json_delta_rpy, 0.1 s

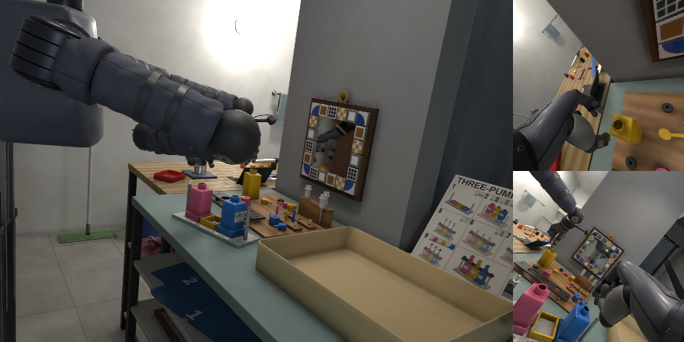R 408 84 210, 55 32 -77, 67 38 64, 0, tips 21 44 80, 17 47 124, 6 44 75, -10 40 66, -22 39 60. L 614 464 150, 0 0 -100, -52 -85 0, 39, tips 15 -19 124, 24 -74 126, 6 -74 125, -10 -40 66, -21 -39 60. Base. Camera 221 -1003 456, 27 94 -22, 96 -25 12

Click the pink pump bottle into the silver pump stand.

{"right": {"position": {"x": 0.2, "y": -1.1, "z": 0.6}}, "left": {"position": {"x": 7.3, "y": -10.5, "z": 0.0}, "rotation": {"roll": 0.0, "pitch": 0.0, "yaw": -1.0}}, "base": {"forward": 0.0, "left": 0.0, "turn_left": 0.9}}
